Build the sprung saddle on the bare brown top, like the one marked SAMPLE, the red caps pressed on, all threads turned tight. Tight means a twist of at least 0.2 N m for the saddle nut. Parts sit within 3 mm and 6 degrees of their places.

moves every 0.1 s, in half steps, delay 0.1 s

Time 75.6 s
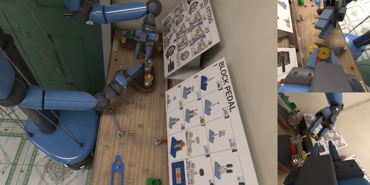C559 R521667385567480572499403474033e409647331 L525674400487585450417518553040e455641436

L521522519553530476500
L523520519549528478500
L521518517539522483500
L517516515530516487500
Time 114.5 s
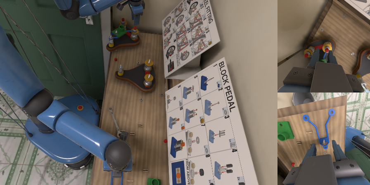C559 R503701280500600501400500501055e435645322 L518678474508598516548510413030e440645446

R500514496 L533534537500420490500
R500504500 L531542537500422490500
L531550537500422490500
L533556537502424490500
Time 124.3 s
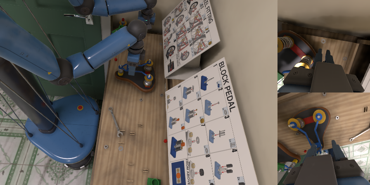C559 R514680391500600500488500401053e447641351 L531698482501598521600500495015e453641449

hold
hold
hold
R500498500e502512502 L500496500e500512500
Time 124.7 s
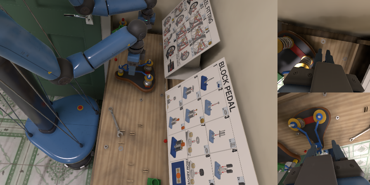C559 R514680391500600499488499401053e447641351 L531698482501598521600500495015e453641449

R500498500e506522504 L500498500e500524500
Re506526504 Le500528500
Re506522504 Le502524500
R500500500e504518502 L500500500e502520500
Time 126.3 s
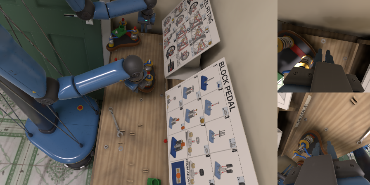C559 R523690367521594527430534437025e434653336 L531698482501598521600500495015e454648449

R522518453536566493500
R520516453536564495500
R520516453536564495500
R520516453538564493500
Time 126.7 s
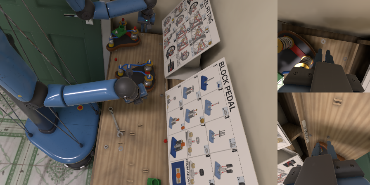C559 R528694357541584536413548489025e424654333 L531698482501598521600500495015e454648449

R520514453538564493500
R518514451538562495500
R518514451540562495500
R520516449542562493500
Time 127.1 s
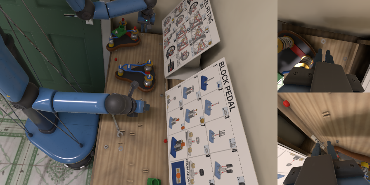C559 R532697346562571534423546544025e417654333 L531698482501598521600500495015e454648449

R520516447542562491500
R520516445540562491500
R520516441540562491500
R522518437542560489500
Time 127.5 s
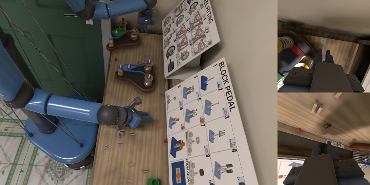C559 R537701334579557521457529585025e413654333 L531698482501598521600500495015e454648449

R522520433540556487500
R520522431534552487500
R518520435528542489500
R516518445520532491500
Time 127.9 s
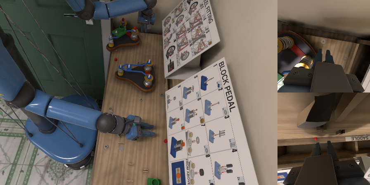C559 R541706320589546503494505600025e415654333 L531698482501598521600500495015e454648449

R511512466510518496500
R503506484504508498500
R502500494
hold
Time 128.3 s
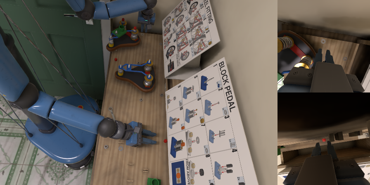C559 R543708315590544497503500600025e417654333 L532698482501598521600500495015e454648449

hold
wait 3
R500500502
hold
hold
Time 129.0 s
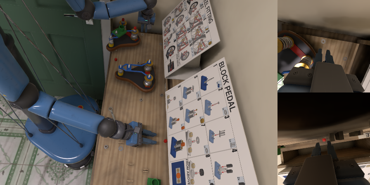C559 R543708315590544497503500600025e417654333 L531698482501598521600500495015e454648449

hold
R520496499
R542492499
R552500498
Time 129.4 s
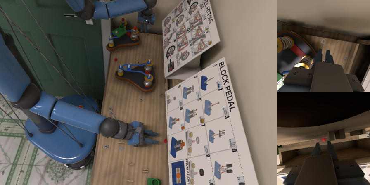C559 R548707315590544497503500600025e421654332 L531698482501598521600500495015e454648449

R550510498
R538516499
R522516497
R508510500
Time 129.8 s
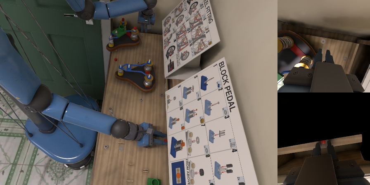C559 R556710315590544497503500600025e431653330 L532698482501598521600500495015e454648449

hold
hold
R500498498500500500497
R500500498500500500496
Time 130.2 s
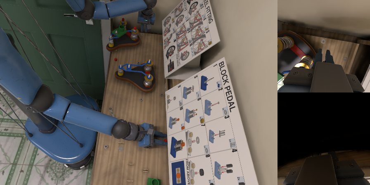C559 R556710315590544497503500600025e431653330 L531698482501598521600500495015e454648449

R500500500
hold
R500498500500500500497
hold
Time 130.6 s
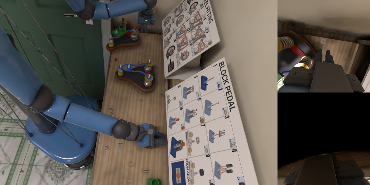C559 R556710315590544497503500600018e431653330 L531698482501598521600500495015e454648449

R500498500500500500497
hold
R500500500500500500497
hold
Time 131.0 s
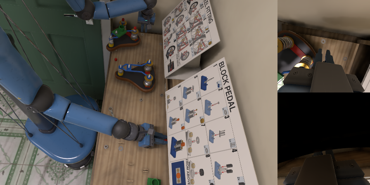C559 R556710315590544497503500600013e431653330 L531698482501598521600500495015e454648449

R498500500
R490500500
R482500501
R478500501
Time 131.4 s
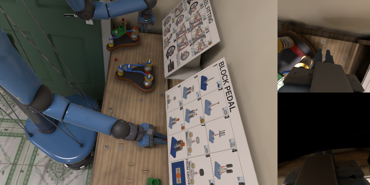C559 R554710315590544497503500600013e429653330 L532698482501598521600500495015e454648449

R476500501
R476500501
R478500501500500500513
R486500502
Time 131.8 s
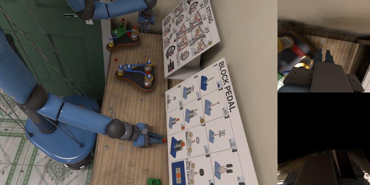C559 R549710315590544497503500600012e424654331 L531698482501598521600500495015e454648449

hold
hold
hold
hold
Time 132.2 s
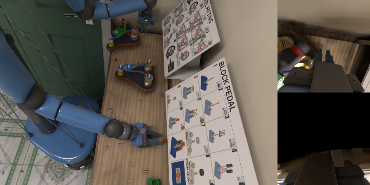C559 R549710315590544497503500600025e423654331 L532698482501598521600500495015e454648449

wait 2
R480484499496494504500 L499486518502498500500
R462470499488484508500 L497478534506498500500
R450470496475470519500 L495506540508498500500
R446478494465458527505 L493540536506498500515
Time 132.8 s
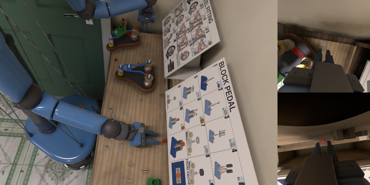C559 R543706315587549502494507600025e417654333 L531696486501597523600500496015e454647451

R448488492461452531500 L497538522504498500500
R454492490459450533500 L500520508
R456496487461452535500 L502506502
R454496488461452537500
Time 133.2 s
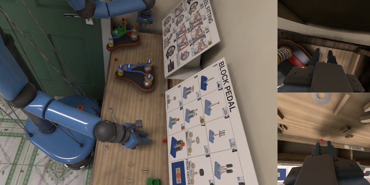C559 R532703313571570512457529585030e417654333 L531703491501597526600500497030e454647451

R452494486463452539500
R452492486465452543500
R447490484467452545500
R445488482470454547500
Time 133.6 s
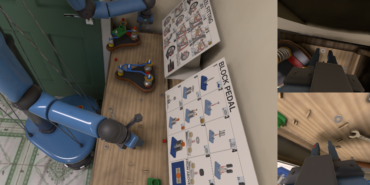C559 R521702310542590511422530554030e423654331 L531703491501597526600500497030e454647451

R441486480476460547500
R441488480481466545500
R451504484487474536500
R466520489493482526500
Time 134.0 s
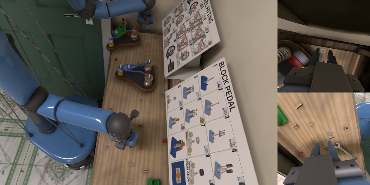C559 R509700305509600502404508526030e429653329 L531703491501597526600500497030e454647451

R482522497
R496512498498498504500
R500504500
hold
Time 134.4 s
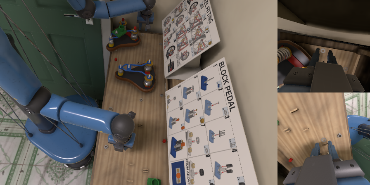C559 R505704305500600500402500520030e430653329 L531703491501597526600500497030e454647451

R500500500
hold
hold
L500524504
L500546508
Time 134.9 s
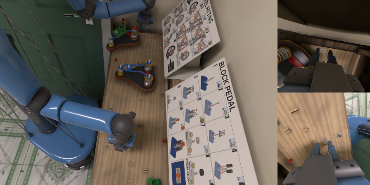C559 R505704305500600500402500520030e430653329 L531705491501597526600500497030e454647451

L500546508
L500534506
L500518504
hold
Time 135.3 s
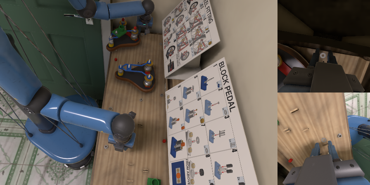C559 R506704305500600500402500520030e430653329 L531712492501597526600500497030e455647452

hold
L500502500500500500486
hold
hold
hold
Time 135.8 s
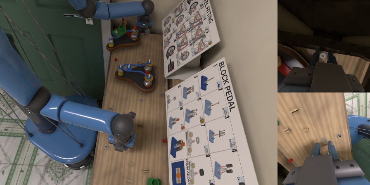C559 R505704305500600500402500520030e430653329 L531712492501597526600500497020e455647452

hold
hold
L500470494500502500500
L501440480500504500500
L506424446500512500500
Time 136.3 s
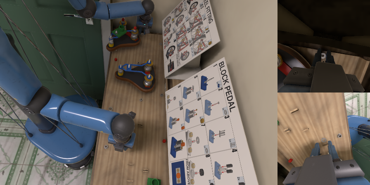C559 R506704305500600500402500520030e430653329 L531708491501597526600500496019e454647451

L509424410500522500500
L512438386500530502500
L516452375500536502500
L518466371500540500500
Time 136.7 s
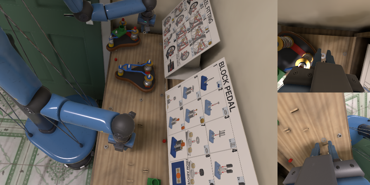C559 R505704305500600500402500520030e430653329 L533693471506597526598500478019e452649444

L518474369500540500500
L518478367498540500500
L516476367498540500500
L514474373498534500500
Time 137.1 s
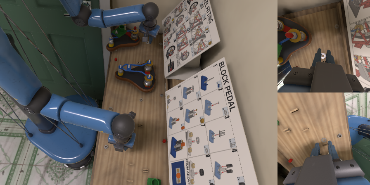C559 R506704305500600500402500520030e430653329 L537688443513596523587500450019e452649436

L514474385498528500500
L513478408500518502500
L508482432500512502500
L505488462498506500500
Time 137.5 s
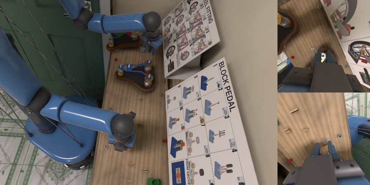C559 R505704304500600500402500520030e430653329 L540682420516597520576501435019e457646429

L501496484
hold
hold
hold
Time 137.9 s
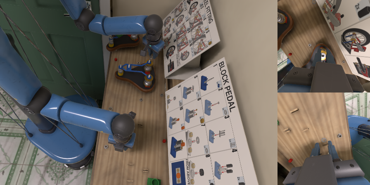C559 R505704305500600500402500520030e430653329 L540681416517597519575500434019e457646429

hold
R500524500 L494500492
R500548502 L488500486
R498548502 L490502488
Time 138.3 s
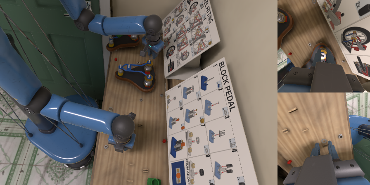C559 R506709305500600500402500520030e430653329 L539681415517597519575500434019e456646428

R498534500500500500486 L494506494
R498518500 L498510496
L500510498
R500502500 L500510500
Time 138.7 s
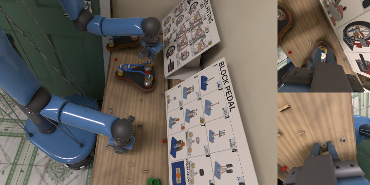C559 R505713305500600500402500521024e429653329 L538683414517597519575500434019e456646428

L500510500
L500506500
hold
R500502500500500500496
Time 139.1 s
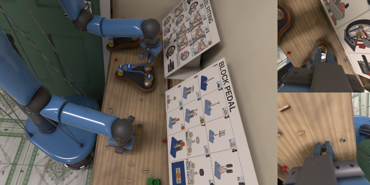C559 R505713305500600500402500520019e429653329 L538685414517597519575500434019e455647428

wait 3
L500516500
L500528500
L500522500
hold
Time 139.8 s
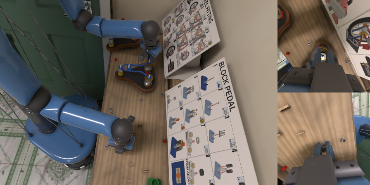C559 R505713305500600500402500520019e429653329 L538688414517597519575500434019e455647429

hold
hold
hold
L500500500500500500510
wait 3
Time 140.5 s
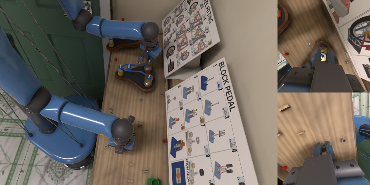C559 R505713305500600500402500520019e429653329 L538689414517597519575500434019e454647429

hold
hold
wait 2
R500476504500498500500 L498464504500504502500
R505450516500496500500 L494438514496512504500
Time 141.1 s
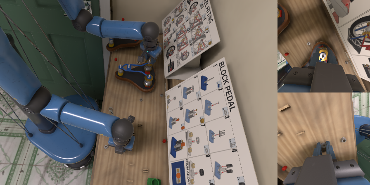C559 R506712305500600500402500520019e429653329 L538686414516597519574500433029e455647429

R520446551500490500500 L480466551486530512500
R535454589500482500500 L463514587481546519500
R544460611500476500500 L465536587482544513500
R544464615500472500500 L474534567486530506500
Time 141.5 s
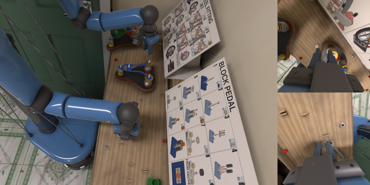C559 R512701322500600499400500508019e433653331 L532685428511599504553497415029e450649436

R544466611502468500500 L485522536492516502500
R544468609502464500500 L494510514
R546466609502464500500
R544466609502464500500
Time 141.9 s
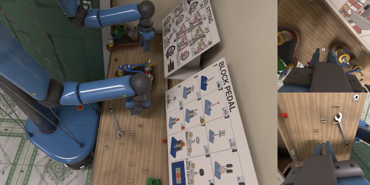C559 R522694346500600499402500482019e444650336 L530688434510600499547495412029e448650439

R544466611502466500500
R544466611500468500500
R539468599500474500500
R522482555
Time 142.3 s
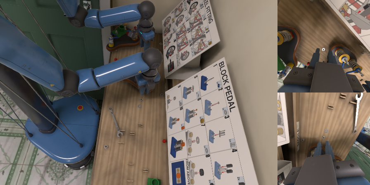C559 R531687370500600499409500459015e456644345 L530688434510600499547495412029e448650439

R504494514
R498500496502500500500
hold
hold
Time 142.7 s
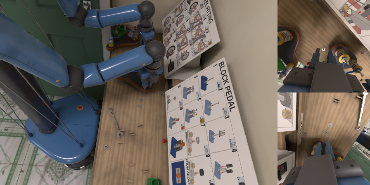C559 R531686371500600500409500458015e457644346 L530688433510600500547495412029e448650439

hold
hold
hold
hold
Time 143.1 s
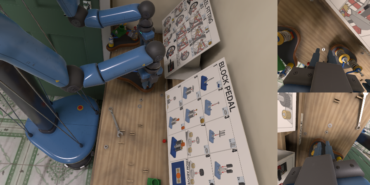C559 R531686371500600500409500458015e457644346 L530688434510600499547495412029e448650439

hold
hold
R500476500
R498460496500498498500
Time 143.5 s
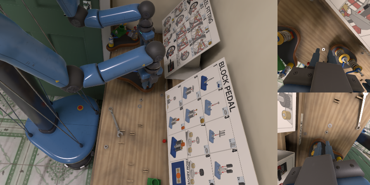C559 R531684371500600500409500458015e458644346 L530688433510600500547495412029e448650439

R489502474500496498500
R480558449500494502515
R476578443500494502500
R480572449500494500500
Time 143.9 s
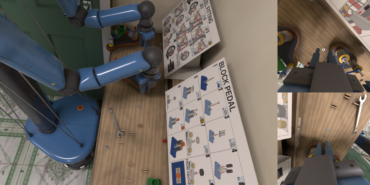C559 R528692363500600500411500455015e452647342 L530688434510600499547495412029e448650439

R487562466
R494550486500498500500
R498532496
R500514500
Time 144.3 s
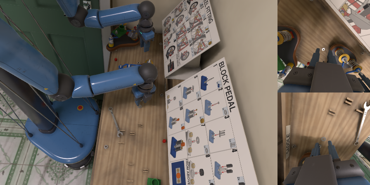C559 R526703358500600500412500453030e449648340 L530688433510600499547495412029e448650439

R500504500
hold
hold
hold
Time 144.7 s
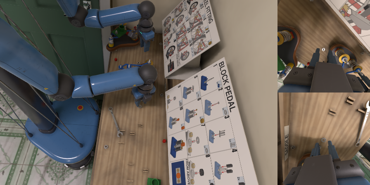C559 R526703358500600500412500453030e449648340 L530688433510600500547495412029e448650439

hold
R500524502
R500548502
R498548500
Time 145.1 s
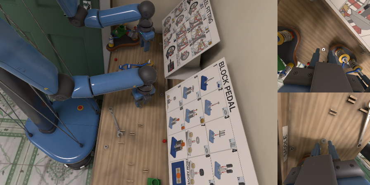C559 R526709358500600500412500453030e449648340 L530688434510600499547495412029e448650439

R500534500
R500518500
hold
R500500500500500500486
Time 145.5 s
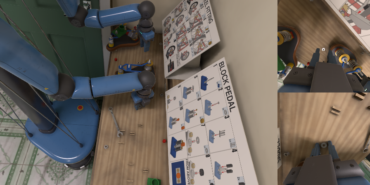C559 R526713358500600500412500453030e449648340 L530688433510600499547495412029e448650439

hold
hold
hold
R498500500
hold
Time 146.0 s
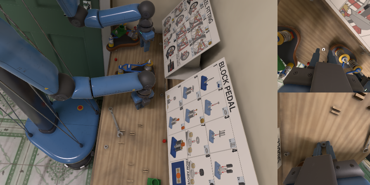C559 R526713358500600500412500453019e449648340 L530688434510600499547495412029e448650439

R500500500500500500496
hold
R500500500
R500496500
R500468504
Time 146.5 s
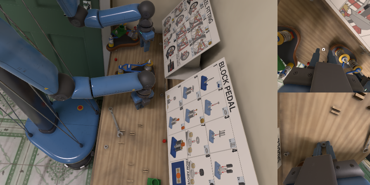C559 R526713358500600500412500453019e449648340 L530688434510600499547495412029e448650439

R504434510
R513406532
R520392555
R528402575
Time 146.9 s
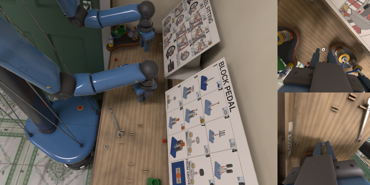C559 R529694365500600500412500453019e453646343 L530688433510600500547495412029e448650439

R533424581
R530452575
R524474561
R513490538
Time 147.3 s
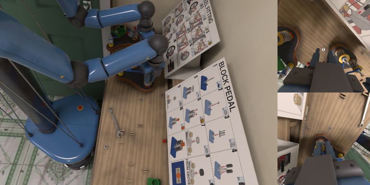C559 R535683381499600500412499453019e463640351 L531688434510600499547495412029e448650439

R505496518
hold
hold
hold
